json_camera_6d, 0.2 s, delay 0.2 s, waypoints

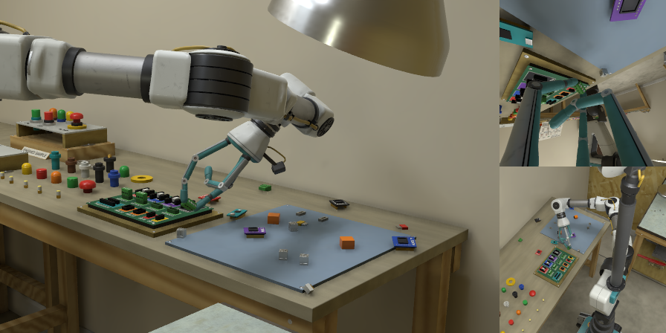R -114 76 1339, -67 75 2, -32 -26 -91, 42, tips 0 -18 199, -38 -22 123, -16 11 200. Base. Camera 418, 2 -98 -22
{"arm": {"position": [-0.114, 0.076, 1.339], "rotation": [0.675, 0.611, -0.414, -0.319, -0.264, -0.910], "gripper": 0.042, "thumb": [0.000, -0.018, 0.199], "index": [-0.038, -0.022, 0.123], "middle": [-0.016, 0.011, 0.200]}, "base": [0.000, 0.000, 0.000]}

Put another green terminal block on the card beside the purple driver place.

{"arm": {"position": [-0.174, 0.040, 1.393], "rotation": [0.263, -0.108, -0.959, -0.778, -0.611, -0.145], "gripper": 0.027, "thumb": [0.000, -0.010, 0.197], "index": [-0.038, -0.022, 0.123], "middle": [-0.008, 0.000, 0.196]}, "base": [0.000, 0.000, 0.000]}
